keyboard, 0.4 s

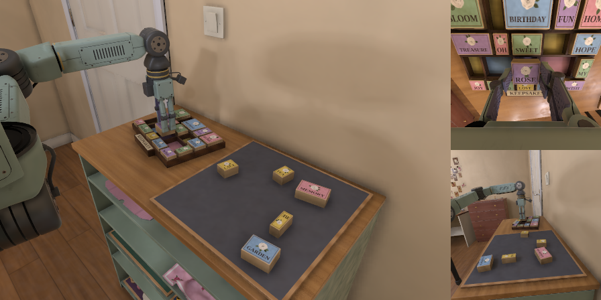R -194 426 840, 0 100 0, 56 0 -83, 51. Base. Camera 494, 0 53 84, 100 0 0

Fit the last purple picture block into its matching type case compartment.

> f16 x10
